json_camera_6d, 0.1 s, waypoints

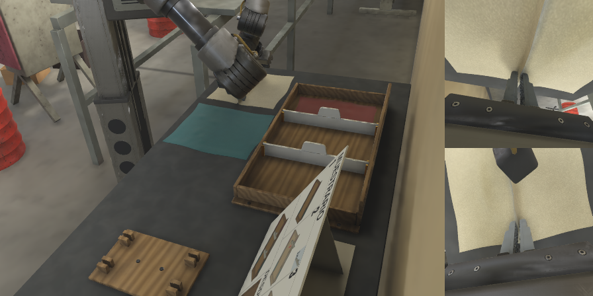R 67 -180 1469, 27 44 85, 90 20 -39, 6. L 147 -286 1605, 27 45 85, -90 -21 39, 7. Base. Camera 734, -7 -81 -58
{"right": {"position": [0.067, -0.180, 1.469], "rotation": [0.340, -0.875, 0.345, 0.900, 0.197, -0.388], "gripper": 0.006}, "left": {"position": [0.147, -0.286, 1.605], "rotation": [-0.349, 0.871, -0.347, -0.898, -0.205, 0.388], "gripper": 0.007}, "base": [0.000, 0.000, 0.000]}

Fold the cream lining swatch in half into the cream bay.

{"right": {"position": [0.067, -0.179, 1.470], "rotation": [0.341, -0.870, 0.357, 0.901, 0.194, -0.387], "gripper": 0.006}, "left": {"position": [0.148, -0.284, 1.607], "rotation": [-0.343, 0.868, -0.359, -0.901, -0.196, 0.386], "gripper": 0.002}, "base": [0.000, 0.000, 0.000]}
